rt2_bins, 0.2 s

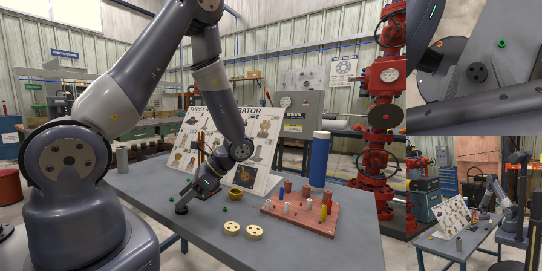R 315 3 42, -41 57 -71, 81 58 0, 52. Base. Camera -39 -364 319, 76 62 -18, 63 -78 -1

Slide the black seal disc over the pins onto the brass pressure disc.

0 127 128 116 128 128 128 134 128 128 128
